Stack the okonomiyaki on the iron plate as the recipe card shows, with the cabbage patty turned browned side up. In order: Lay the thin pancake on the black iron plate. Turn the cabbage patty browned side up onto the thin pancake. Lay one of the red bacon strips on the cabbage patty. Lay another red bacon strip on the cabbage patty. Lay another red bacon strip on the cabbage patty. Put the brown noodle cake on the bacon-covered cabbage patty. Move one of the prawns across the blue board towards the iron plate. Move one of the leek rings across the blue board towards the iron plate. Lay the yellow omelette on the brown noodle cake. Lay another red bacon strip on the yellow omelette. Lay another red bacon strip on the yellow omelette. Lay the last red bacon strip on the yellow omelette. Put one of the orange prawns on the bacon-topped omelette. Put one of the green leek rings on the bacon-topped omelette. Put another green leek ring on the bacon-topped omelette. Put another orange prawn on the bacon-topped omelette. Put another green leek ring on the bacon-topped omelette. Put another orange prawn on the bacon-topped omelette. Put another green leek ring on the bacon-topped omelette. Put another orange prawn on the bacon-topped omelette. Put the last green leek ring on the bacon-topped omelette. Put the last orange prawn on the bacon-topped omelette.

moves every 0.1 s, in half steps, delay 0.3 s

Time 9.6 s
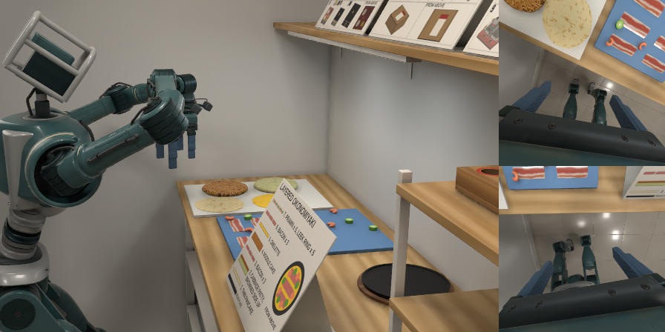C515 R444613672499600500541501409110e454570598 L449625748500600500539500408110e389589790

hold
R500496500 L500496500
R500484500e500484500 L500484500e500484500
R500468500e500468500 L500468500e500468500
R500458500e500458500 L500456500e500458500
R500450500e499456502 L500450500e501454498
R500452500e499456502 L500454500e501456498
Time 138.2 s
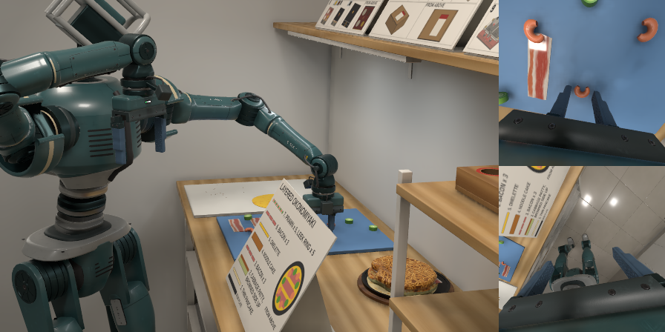C515 R445585575500600501448501415110e389542525 L552672696500600500598500521039e497586736

L409492582499470502500
L406496583499468502500
L408496583500470500500e402478561
L405496584500470500500e392484553
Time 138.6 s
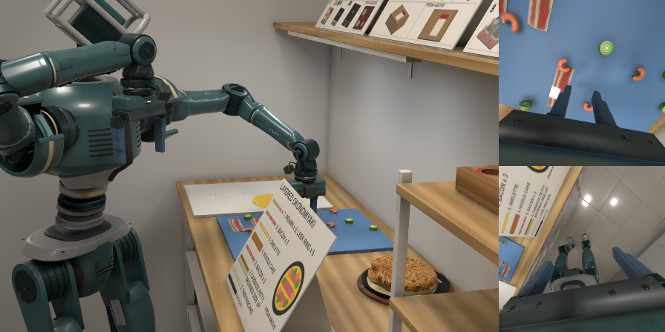C515 R445585576500600501448501415110e389542525 L535667711500600500592500539039e481581752

L406496583499470502500
L409496580499470502500
L416496574502472501503
L435496558502478501500
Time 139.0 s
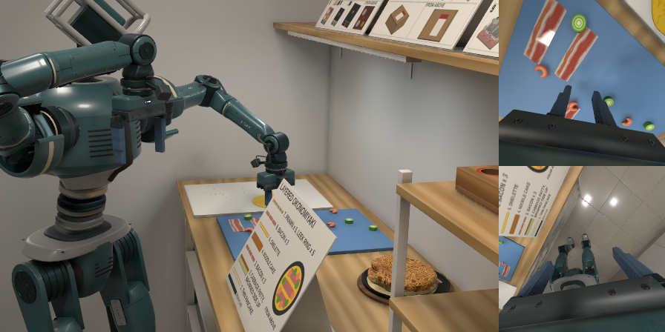C515 R445585575500600501448501415110e389542525 L515666729501600500581500559039e457576764

L456498540499486502500e444490505
L476500521499494502500
L493500506
hold
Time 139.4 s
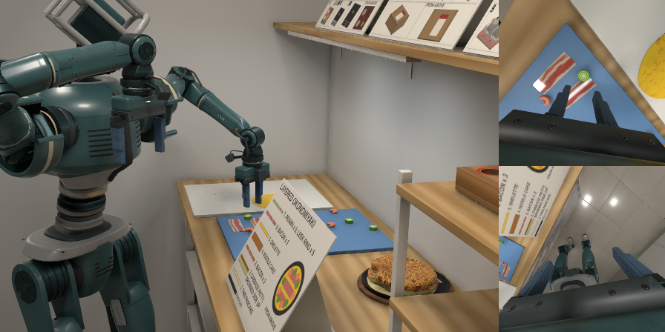C515 R445585575500600501448501415110e389542525 L500665742501600500570500572042e440571766

hold
hold
hold
hold
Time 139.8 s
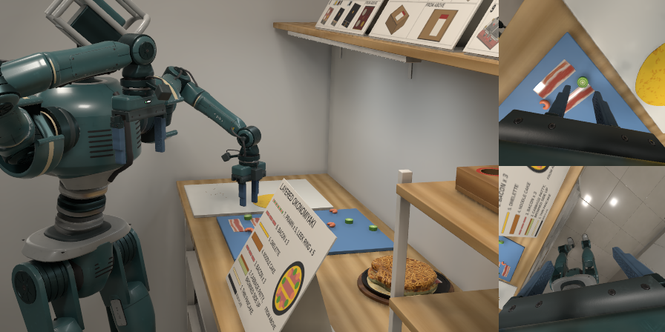C515 R445585575500600501448501415110e389543525 L499665743500600500569500572042e439571766

hold
hold
hold
hold
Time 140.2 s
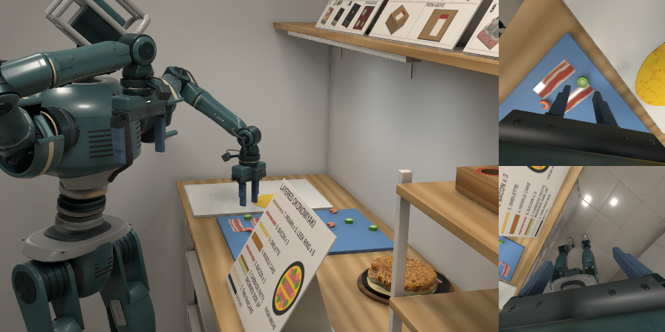C515 R445585575500600501448501415110e389543525 L499665743500600500569500572042e439571767

hold
hold
hold
hold
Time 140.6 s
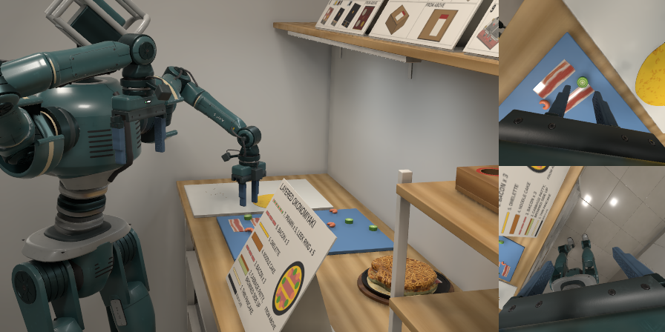C515 R445585575500600501448501415110e389543525 L499665743500600500569500572042e439571767

hold
hold
hold
hold
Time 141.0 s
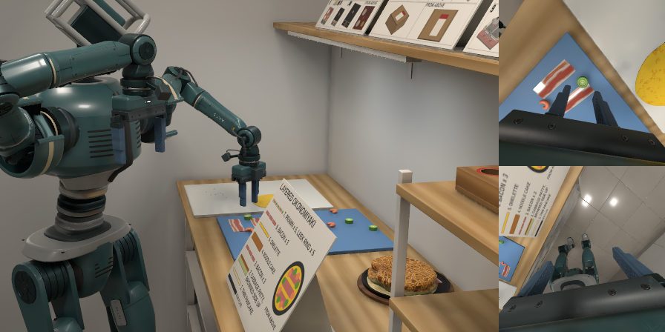C515 R445585575500600501448501415110e389543525 L499665743500600500569500572042e439571767

hold
hold
hold
L499522502
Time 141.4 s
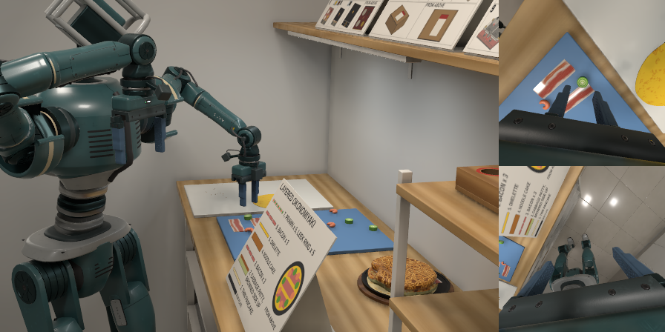C515 R445585575500600501448501415110e389543525 L499665743500600500569500572042e439571767

L498542504
L499548502
L500544500
L500532500
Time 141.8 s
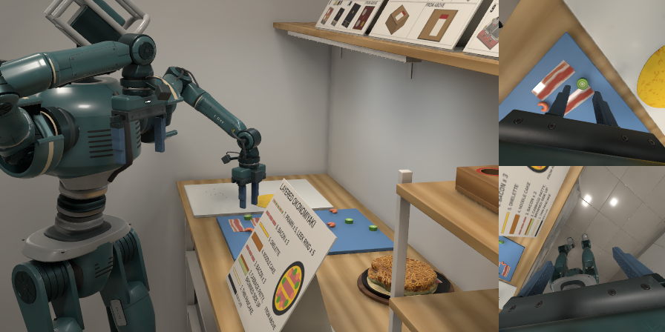C515 R445585575500600501448501415110e389543525 L499670743500600500569500572042e442572766

L499520502
L500510500
hold
hold
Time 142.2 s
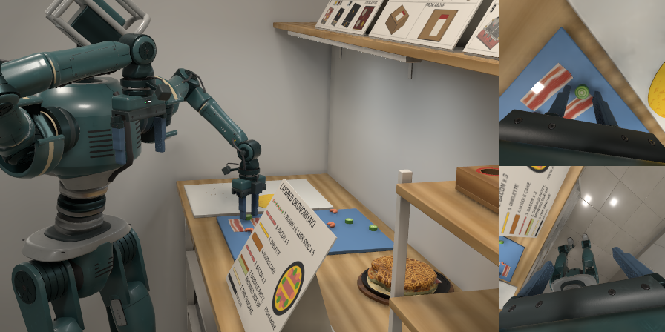C515 R445585575500600501448501415110e389543525 L499677743500600500569500572042e446573766

L500500500500500500496
hold
L500500500500500500496
hold
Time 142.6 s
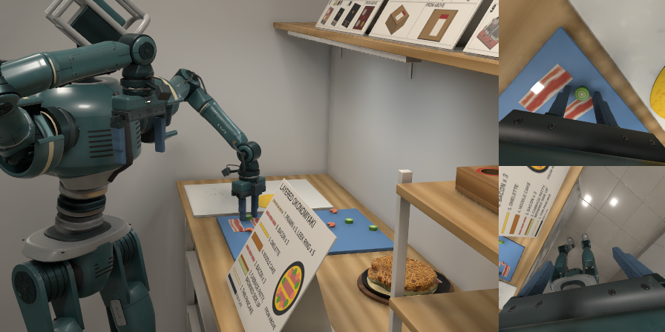C515 R445585575500600501448501415110e389543525 L499677743500600500569500572038e447573766

L500500500500500500496
hold
L500500500500500500496
hold
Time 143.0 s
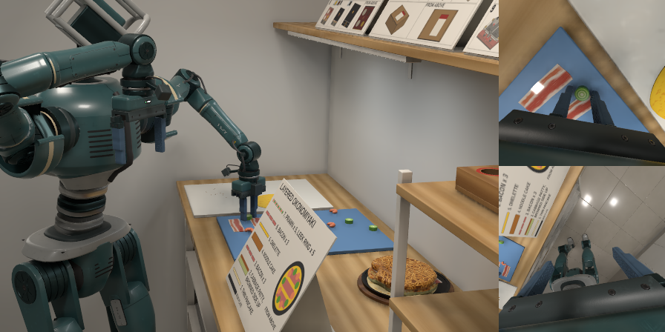C515 R445585575500600501448501415110e389543525 L499677743500600500569500572030e447573766

L500500500500500500496
hold
hold
L500500500500500500496
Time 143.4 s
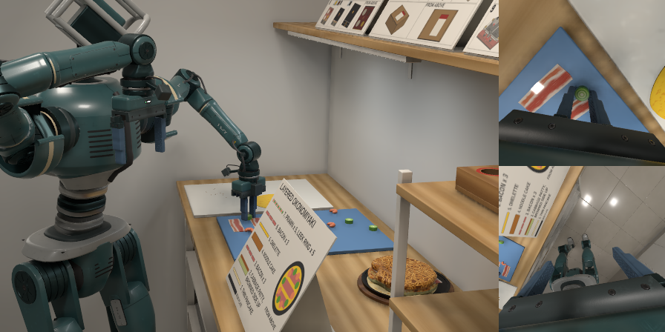C515 R445585575500600501448501415110e389543525 L499677743500600500569500572025e447573766

hold
L500500500500500500505
hold
hold
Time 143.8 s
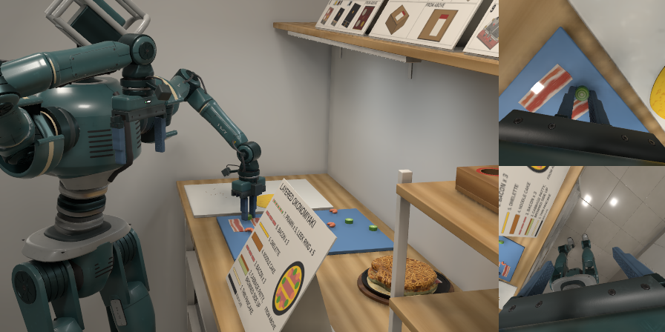C515 R445585575500600501448501415110e389543525 L499677743500600500569500572024e447573766

hold
hold
hold
L506472496e484502502
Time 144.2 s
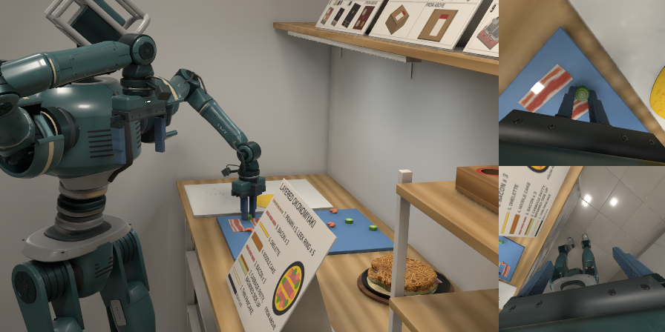C515 R445585575500600501448501415110e389543525 L499677743500600500569500572024e447573766

L517448490500504500500
L547458469500516500500
L584482448500530500500
L605496437500536500500
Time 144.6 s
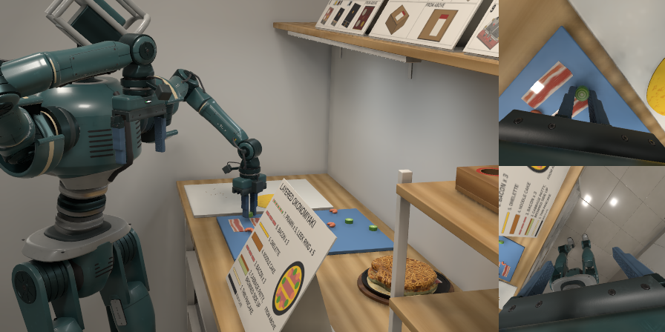C515 R445585576500600501448501415110e389542525 L501672742500600500570500571024e444573766

L609500434500536500500
L607498433500536500500
L607498433500536500500
L606500435501536498500
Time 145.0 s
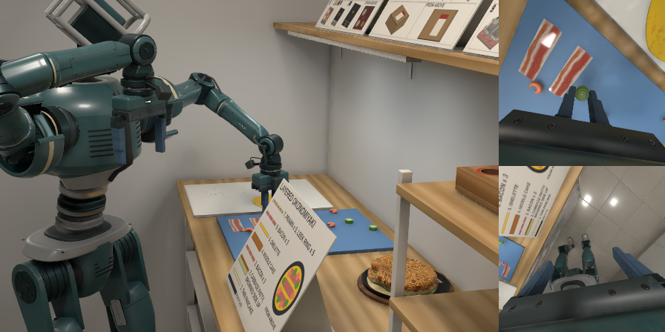C515 R445585575500600501448501415110e389542525 L521669730500600500586500552024e464577761

L598506439501534498500
L573522454501524498500e568514444
L544538472500514500500
L522536489499508497500
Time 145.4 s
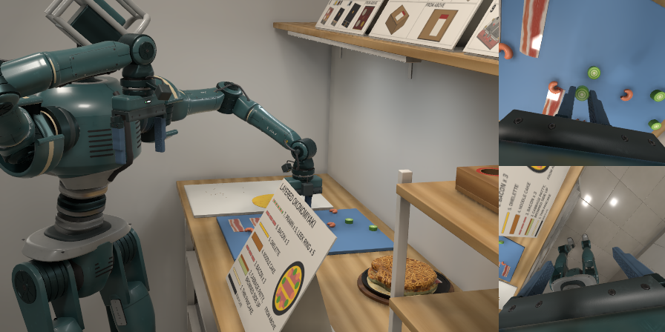C515 R445585575500600501448501415110e389542525 L545669715500600500596500527024e486582749

L504532500500502500511
L499518502500500500500
hold
hold
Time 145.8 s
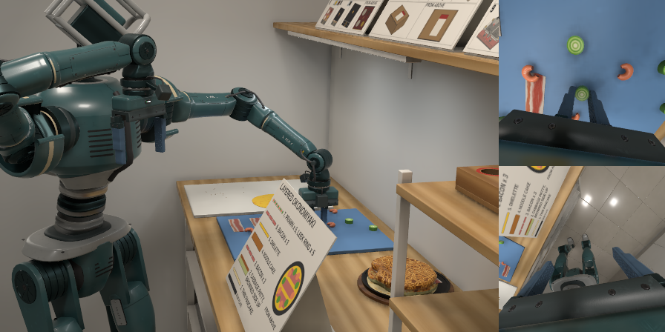C515 R445585575500600501448501415110e389542525 L551677712500600500598500520025e493585741

hold
hold
hold
hold
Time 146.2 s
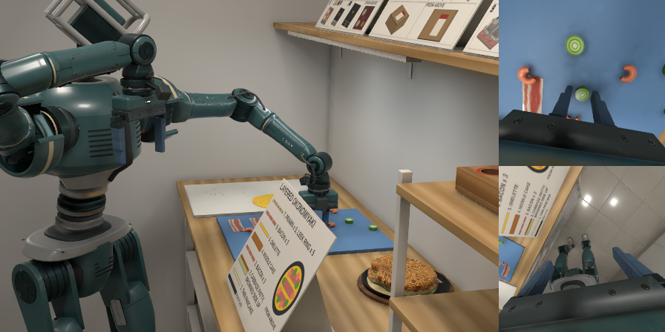C515 R445585575500600501448501415110e389542525 L551678712500600500598500520035e493585741

hold
L500472500
L499446508500502500500
L489448543500516500500
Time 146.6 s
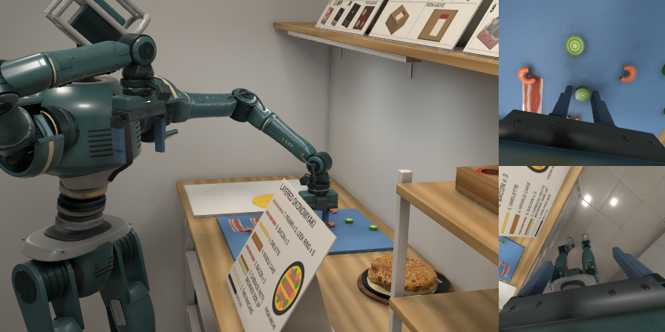C515 R445585575500600501448501415110e389542525 L551678712500600500598500520035e493585741

L479464582500532500500
L473478608500542500500
L469490619499546502503
L467496625499548502500
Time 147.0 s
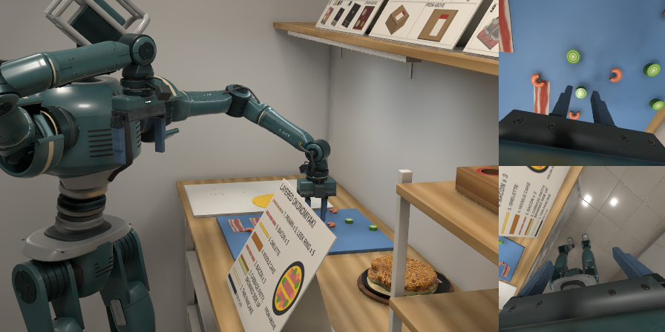C515 R445585575500600501448501415110e389542525 L548667721500600500600500508035e485582749

L469496623500550500500
L467496623500550500500
L467496623500548500500
Re500500500 L468496621500546500500e472502515
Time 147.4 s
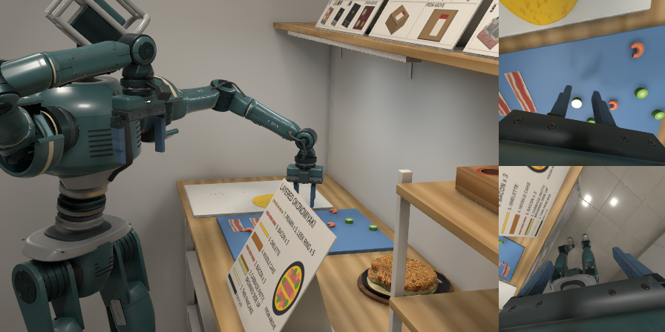C515 R445585575500600501448501415110e389542525 L541666748500600500596500471038e474579757

L472496612502544501500e482506508
L478496586502536501500
L484496560500526500500
L492498531500514500500
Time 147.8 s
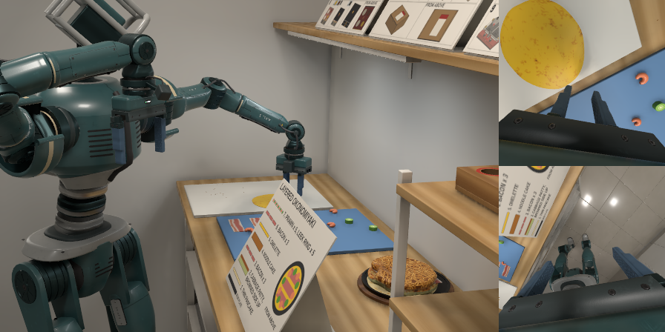C515 R445585575500600501448501415110e389542525 L534665775501600500580499440038e467579760

hold
hold
hold
hold
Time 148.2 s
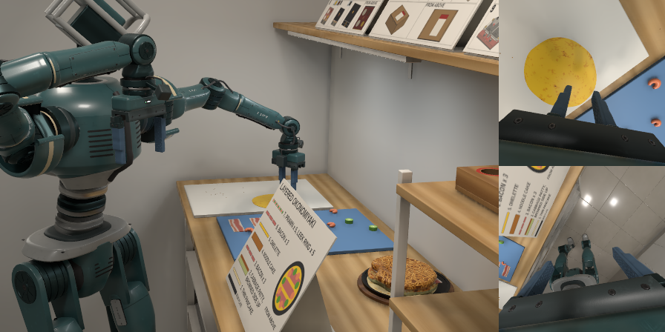C515 R445585575500600501448501415110e389542525 L532665783501600500572499431038e467579760

hold
hold
hold
hold
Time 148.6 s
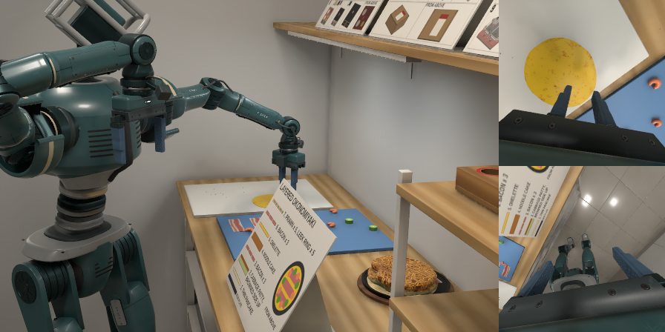C515 R445585575500600501448501415110e389542525 L532665783500600500572500431038e467579760

hold
hold
hold
hold
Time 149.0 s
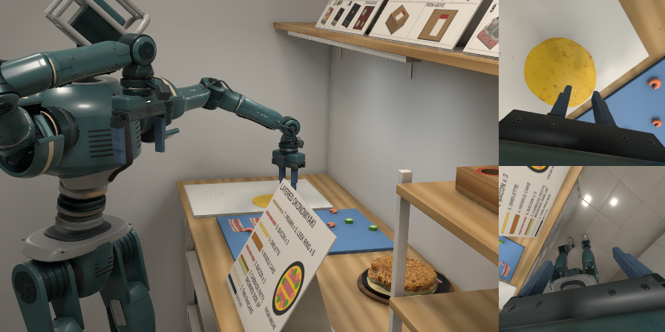C515 R445585575500600501448501415110e389542525 L532665783500600500572500431038e467579760

hold
hold
hold
hold
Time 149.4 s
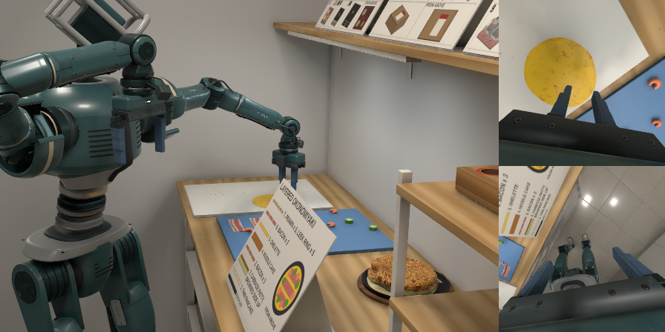C515 R445585575500600501448501415110e389542525 L532665783500600500572500431038e467579760

hold
hold
hold
hold
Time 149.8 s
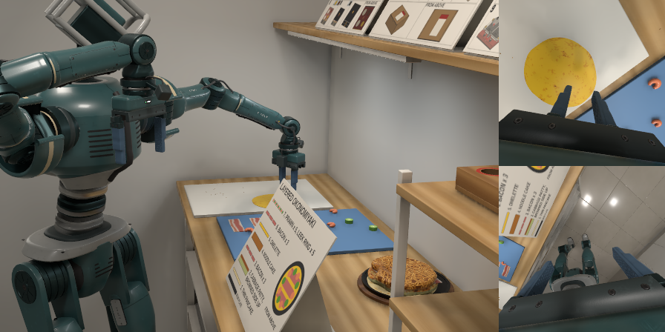C515 R445585575500600501448501415110e389542525 L532665783500600500572500431038e467579760

L502524496
L501546492
L501552492
L500548496
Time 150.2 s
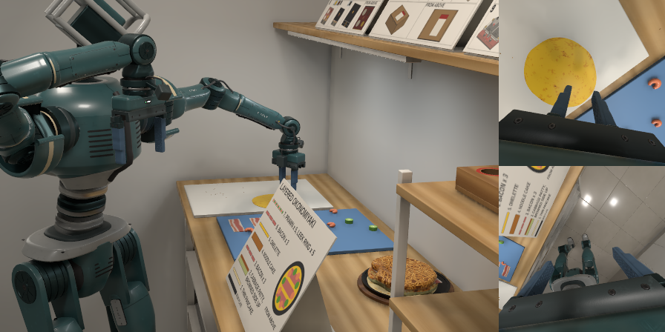C515 R445585575500600501448501415110e389542525 L532667782500600500572500431038e468579760

L498536499
L500524500
L500512500
hold
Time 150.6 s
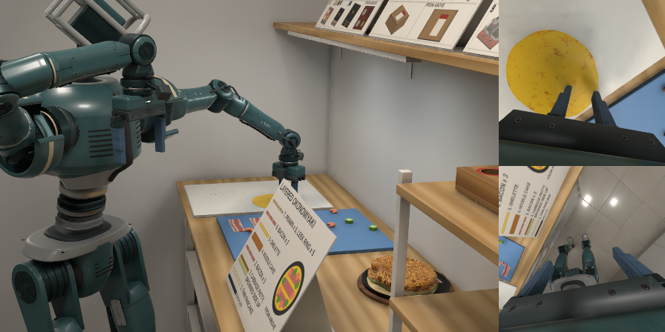C515 R445585575500600501448501415110e389542525 L532677781500600500572500431038e474581757

L500506500499500502490
L500506500499500502490
L500506500502500501490
L498506499502500501490
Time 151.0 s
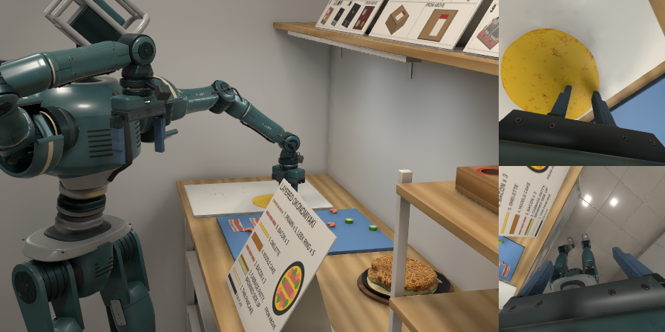C515 R445585575500600501448501415110e389542525 L532678781500600500572499431038e475581756

L498506499500500500490
L497506501499500502490
L497506501499500502491
L500506500500500500494
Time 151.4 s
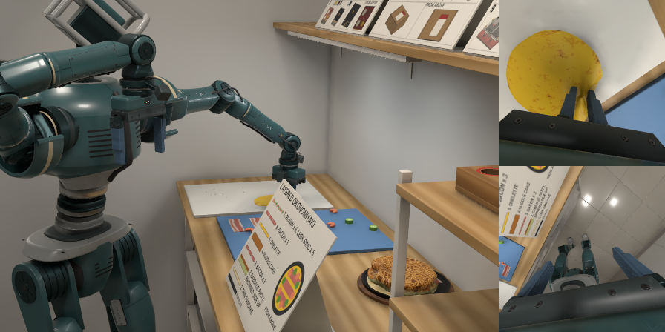C515 R445585575500600501448501415110e389542525 L532678781501600500573499431019e475581756

L500506500500500500495
hold
hold
hold
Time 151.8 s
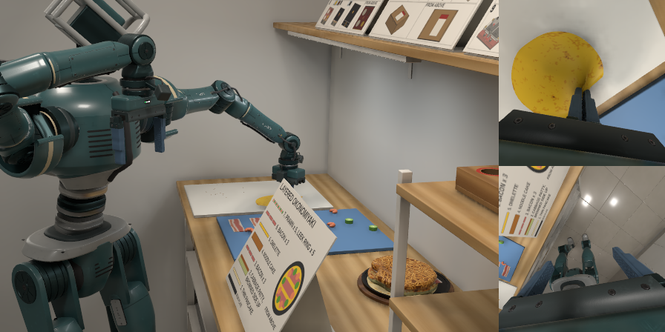C515 R445585575500600501448501415110e389542525 L532678781501600500573499431003e475581756

hold
hold
hold
hold
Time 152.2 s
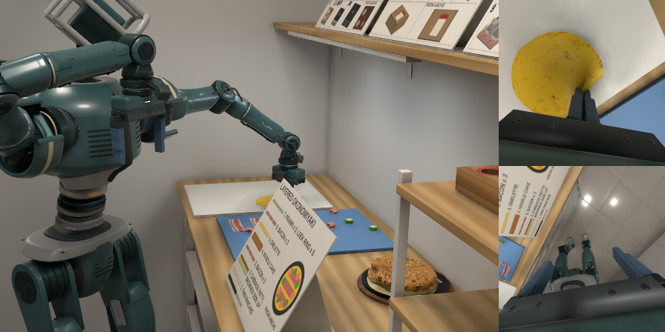C515 R445585575500600501448501415110e389542525 L532678781501600500573499431003e475581756

hold
hold
hold
hold
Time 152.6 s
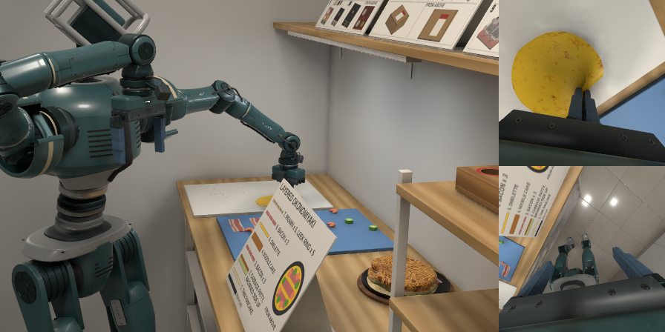C515 R445585575500600501448501415110e389542525 L532678781501600500573499431003e475581756

hold
hold
hold
hold
